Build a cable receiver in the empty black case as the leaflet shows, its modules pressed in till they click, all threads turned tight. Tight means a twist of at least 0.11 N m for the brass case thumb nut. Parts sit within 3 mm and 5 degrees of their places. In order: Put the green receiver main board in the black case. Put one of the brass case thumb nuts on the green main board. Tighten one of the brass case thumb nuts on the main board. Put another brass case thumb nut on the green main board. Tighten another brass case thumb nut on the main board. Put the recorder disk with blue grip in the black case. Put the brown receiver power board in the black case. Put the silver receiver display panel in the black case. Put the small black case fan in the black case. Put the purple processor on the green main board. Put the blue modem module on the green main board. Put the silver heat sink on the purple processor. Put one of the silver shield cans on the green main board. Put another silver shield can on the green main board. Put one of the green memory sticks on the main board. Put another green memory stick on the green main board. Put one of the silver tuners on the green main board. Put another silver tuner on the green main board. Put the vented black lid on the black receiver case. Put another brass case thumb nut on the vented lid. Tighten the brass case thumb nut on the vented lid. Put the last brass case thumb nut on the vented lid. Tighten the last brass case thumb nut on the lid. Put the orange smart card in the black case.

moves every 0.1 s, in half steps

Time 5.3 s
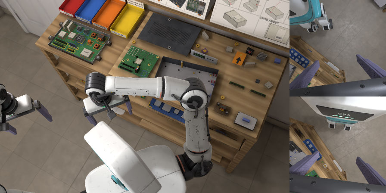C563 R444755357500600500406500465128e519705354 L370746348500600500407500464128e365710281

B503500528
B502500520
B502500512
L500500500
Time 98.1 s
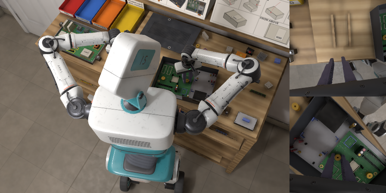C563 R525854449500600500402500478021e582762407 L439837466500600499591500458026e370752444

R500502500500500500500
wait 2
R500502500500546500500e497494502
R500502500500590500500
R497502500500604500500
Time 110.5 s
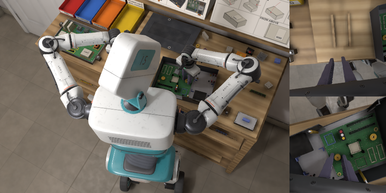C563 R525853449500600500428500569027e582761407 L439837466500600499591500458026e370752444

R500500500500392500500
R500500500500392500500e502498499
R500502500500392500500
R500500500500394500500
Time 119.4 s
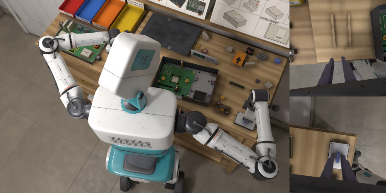C563 R595852388500600500452500412022e587787313 L439837466500600499591500458026e370752444

hold
hold
R500498500500500500478
hold
R500500500
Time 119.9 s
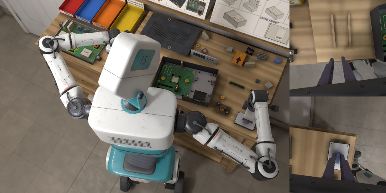C563 R595853388500600500452500412012e587787313 L439837466500600499591500458026e370752444

hold
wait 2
R498498501
R493486507
R484470516e510502517
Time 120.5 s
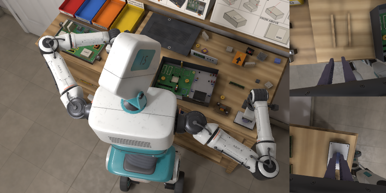C563 R594851389500600500452500412011e587787314 L439837466500600499591500458026e370752444

R466456534e523496535
R451448552e536484553
R446444558e540476570
R443444558
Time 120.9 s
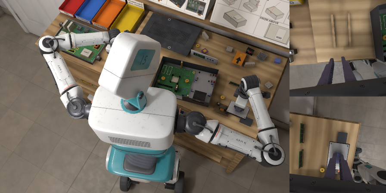C563 R583839400501600499452500412011e594784325 L439837466500600499591500458026e370752444

R441446559
R441448562501498502500
R438456564501496502500
R434466567501494502500
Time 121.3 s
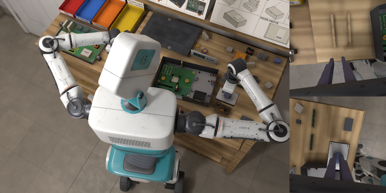C563 R569828414500600500454500411011e601774344 L439837466500600500591500458026e370752444

R431478569501492502500
R432488570500490500500
R432494570500488500500e487448603
R432502570501488502500
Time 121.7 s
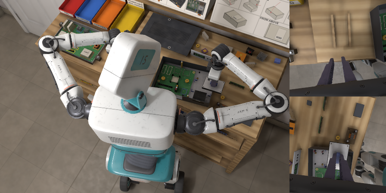C563 R554826430501600499461499408011e600762368 L439837466500600500591500458026e370752444

R439522563503490500500
R450548553503492500500
R470572531501494502500
R491584511
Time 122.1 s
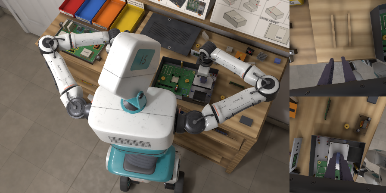C563 R545839439500600499466499406011e595760385 L439837466500600499591500458026e370752444

R501570502
R502546499
R502522499
hold
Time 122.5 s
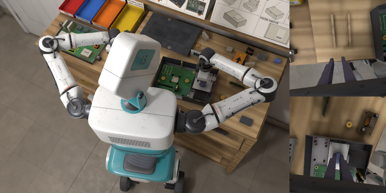C563 R545847439500600499466499406011e595764386 L439837466500600499591500458026e370752444

R502500499
hold
R500502500
R500510500
R500518497
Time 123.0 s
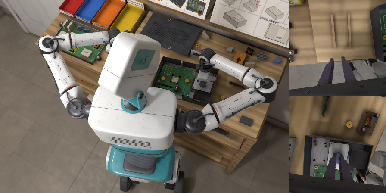C563 R545849439500600499466499406011e595765386 L439837466500600499591500458026e370752444

R502518499e498500504
R502516499
R500514500
R500514500
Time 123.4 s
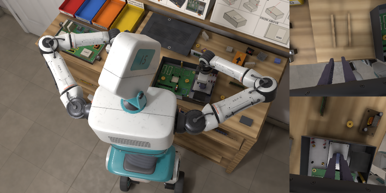C563 R545853439500600499466499406011e595765387 L439837466500600499591500458026e370752444

R500510500
hold
hold
R500506500500502500510
R500506500500502500509
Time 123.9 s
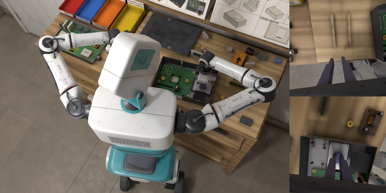C563 R545853439500600500466500406011e595766387 L439837466500600499591500458026e370752444

hold
hold
hold
hold
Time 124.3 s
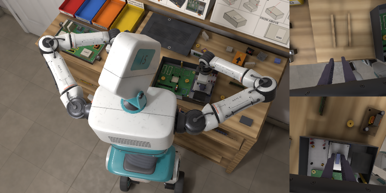C563 R545854439500600499466499406020e595766387 L439837466500600499591500458026e370752444

R499496498
R500482500
R502468499502498499500
R505468494502492499500
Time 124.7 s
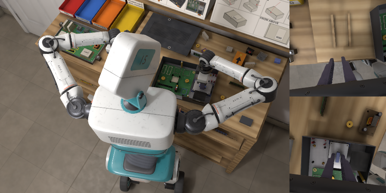C563 R545850439500600500466500406020e596765386 L439837466500600499591500458026e370752444

R508472487500484500520
R515474480498474501500
R520474473500466500500
R521472470500462500500
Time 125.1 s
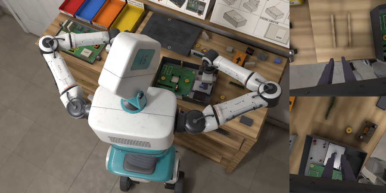C563 R548844434500600500484500401024e598764379 L439837466500600499591500458026e370752444

R520472469499462498500
R521478470499462498500
R521486470500464500500
R521494470500464500500
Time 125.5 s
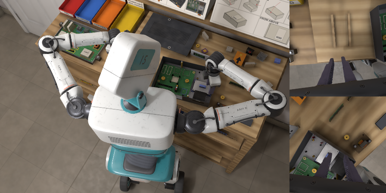C563 R553839428500600501514501401040e600766369 L439837466500600499591500458026e370752444

R521498470500462500500
R521502470497462500500
R522506469499462498500
R521506470500462500500
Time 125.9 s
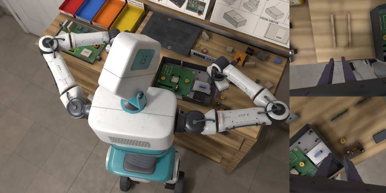C563 R558839421501600500542500409040e601769360 L439837466500600499591500458026e370752444

R521506470500464500500
R521506470500464500500
R521506470500462500500
R521508470500462500500
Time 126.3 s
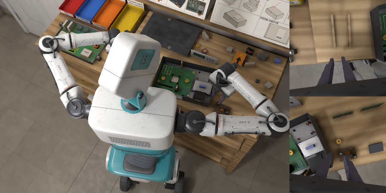C563 R562841414500600501566501425040e601772349 L439837466500600499591500458026e370752444

R522508469499462498500
R521506470499462498500
R519506472500466500500e488522459
R515516480500476500500
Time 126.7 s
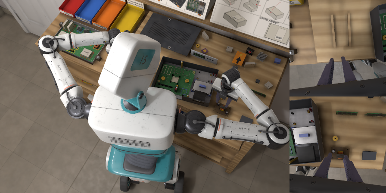C563 R567842408500600501584500446040e600776339 L439837466500600499591500458026e370752444

R509522489500484500500
R504516495
hold
hold
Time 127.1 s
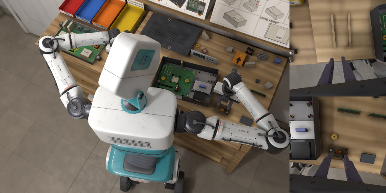C563 R568846406500600501588500453040e599777337 L439837466500600499591500458026e370752444

hold
R500512500
R500524500497500500500
R498528501
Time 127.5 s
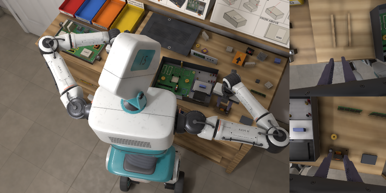C563 R568849406500600499588499453040e599777338 L439837466500600499591500458026e370752444

R500524500
R500514500
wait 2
R500500500500500500460
hold
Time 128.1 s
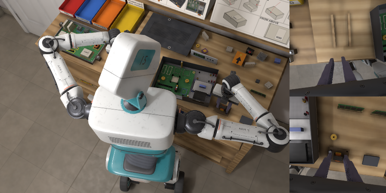C563 R568852406500600499588499453040e599777339 L439837466500600499591500458026e370752444

hold
hold
hold
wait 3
R500496500
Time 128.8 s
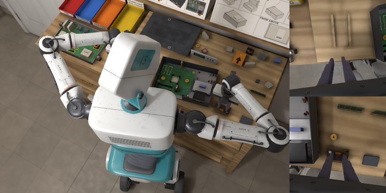C563 R568852406500600499588499453029e599777339 L439837466500600499591500458026e370752444

R500482500
R500462503
R497438507
R494424516500498500500
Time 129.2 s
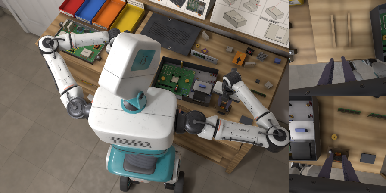C563 R568843407500600500588500453029e599776339 L439837466500600499591500458026e370752444

R483442544500496500500
R472470574500492500500
R467490588500490500500e505456607
R465498589500492500500e497454606
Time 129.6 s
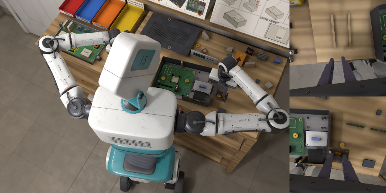C563 R562835421500600499591499458029e601769357 L439837466500600499591500458026e370752444

R466498590501492502500e488458600
R466500590503492500500
R466502590503492500500
R467508588503492500500
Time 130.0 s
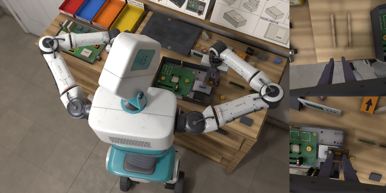C563 R555835441500600499593499463029e597761380 L439837466500600500591500458026e370752444

R469524581503494500500
R476542569
R485544545
R495536521
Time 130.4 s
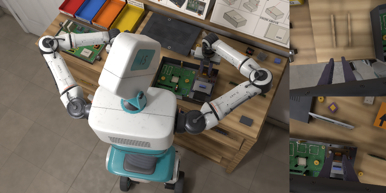C563 R549843456500600499594500466029e591762395 L439837466500600499591500458026e370752444

R499520506
R500506500500498500500
hold
hold
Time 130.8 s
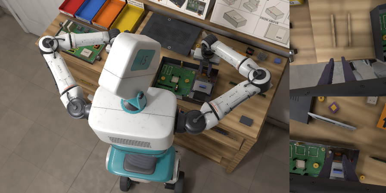C563 R549845456500600500594500466029e590763396 L439837466500600499591500458026e370752444

R502510499502500499500
R502520499
R502520499502500499500
R500516500
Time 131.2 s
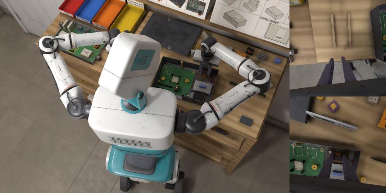C563 R549849456501600501594500466029e591764396 L439837466500600499591500458026e370752444

R500514500
R500514500
hold
R500502500
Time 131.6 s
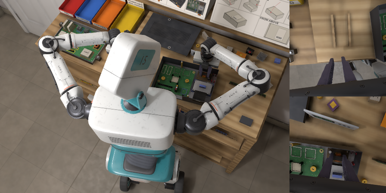C563 R549851456501600501594499466029e590765396 L439837466500600499591500458026e370752444

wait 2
R500502500500500500510
R500502500500500500509
hold
R500502500
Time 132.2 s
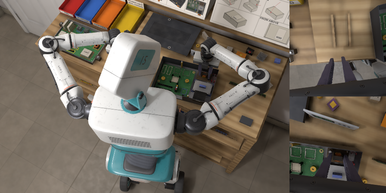C563 R549851456501600501594499466039e590766396 L439837466500600499591500458026e370752444

R500496500
R502486499
R500478500
R500476500
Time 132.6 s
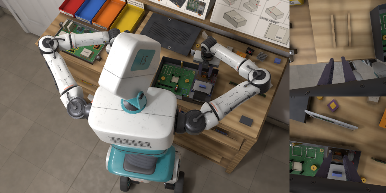C563 R549849456501600501594499466038e591765396 L439837466500600499591500458026e370752444

R500482500500480500500e500490497
R500492500500442500500e498494501
R500500500499416498500e500498500
R500502500499410498500
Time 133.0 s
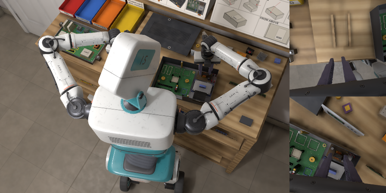C563 R549846456501600501600499504038e591763395 L439837466500600499591500458026e370752444

R500500500500408500500
R500500500500408500500
R500500500499408498500e500498500
R500500500499408498500
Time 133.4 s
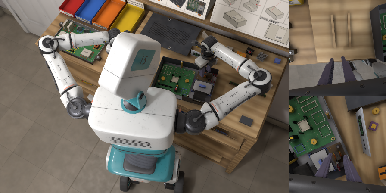C563 R549847456501600501573498568038e591764395 L439837466500600499591500458026e370752444

R498496501501430504500
R497492502504468509500
R495482506510492517500
R490474507514500527500
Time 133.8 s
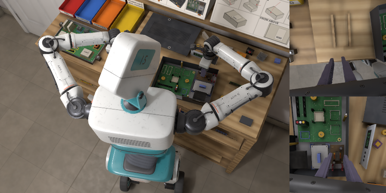C563 R548844457493600505548499588038e593765391 L439837466500600499591500458026e370752444

R489470505518502532477
R490470507519500533500
R491474511517500534500
R493482515516500533500
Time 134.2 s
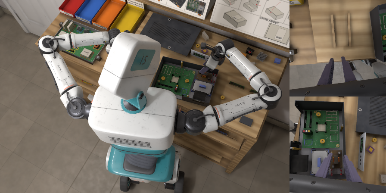C563 R546838459469593518548499587037e598768378 L439837466500600499591500458026e370752444

R496490518516500533500
R499496523517500534500
R502502523519500533500
R503502525519500533500
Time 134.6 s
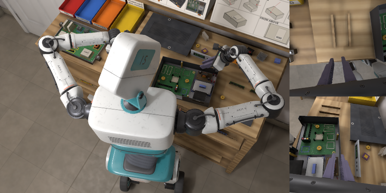C563 R546837463447579530548500588015e600773371 L439837466500600499591500458026e370752444

R504508527519500533500
R507516530519500533500
R517518547514500527500
R529512575508500514500e483518569
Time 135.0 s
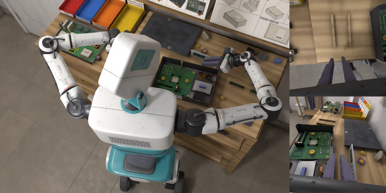C563 R548840471430560539548500587015e600779373 L439837466500600500591500458026e370752444

R530506579503500505500
R523500563503500500500
R514500534
R507498513
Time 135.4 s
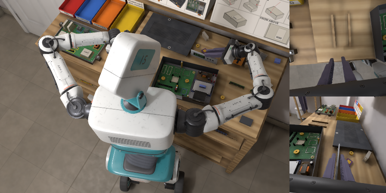C563 R553840485428557539548500588015e595781386 L439837466500600500591500458026e370752444

hold
hold
hold
R493512505
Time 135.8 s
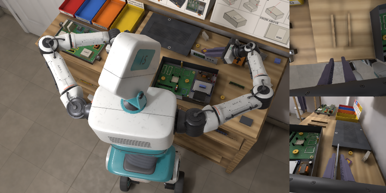C563 R553840485428558539548500588015e595781386 L439837466500600499591500458026e370752444

R487522509
R483526510500498500500
R481526508
R483524507
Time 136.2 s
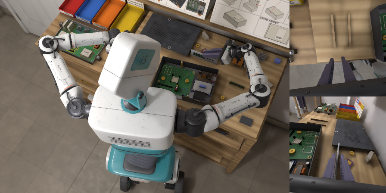C563 R550845487428557539547500588015e594784389 L439837466500600499591500458026e370752444

R489520508
R493512505
hold
hold
R500500500500500500485
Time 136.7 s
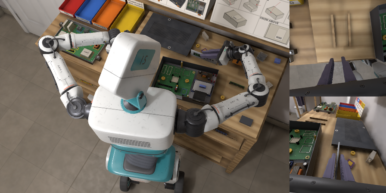C563 R548848488428557539547500588015e593785391 L439837466500600499591500458026e370752444

R500500500
hold
hold
hold
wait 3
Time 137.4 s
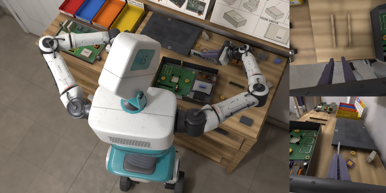C563 R548848488428557539547500588004e593785391 L439837466500600499591500458026e370752444

R500498500
R500492500
R500484500
R500476500
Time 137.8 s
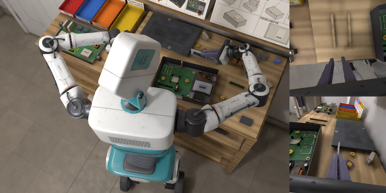C563 R548846488428558539547500588004e593784390 L439837466500600499591500458026e370752444

R498474497
R490480483
R481486467
R475470451
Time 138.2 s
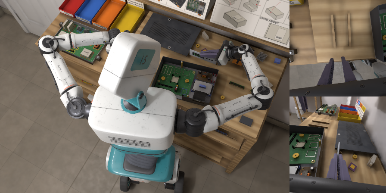C563 R545841483428558539548500588004e596782385 L439837466500600499591500458026e370752444

R470448445
R470430450
R467426457e513470459
R451450449498494501500e510474463
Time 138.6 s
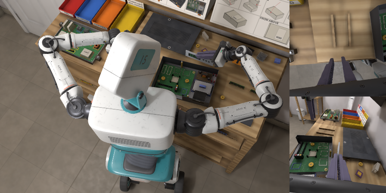C563 R538826472428558539548499588004e600776374 L439837466500600499591500458026e370752444

R433480434498492501500
R427494429501492502500
R427498429501492502500
R426504427498492501500
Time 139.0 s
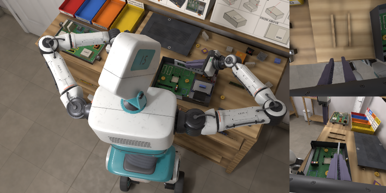C563 R522825456426557535543499590004e601774365 L439837466500600499591500458026e370752444

R426506427498492501500
R427510429500492500500
R427512429500492500500
R428510431498492501500
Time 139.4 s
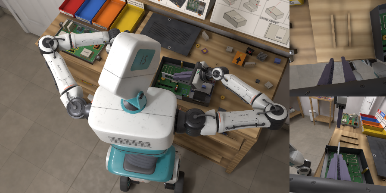C563 R505828440424558531537500593004e601775361 L439837466500600499591500458026e370752444

R433512434498492501500
R453518452500494500500
R474520474
R489514488
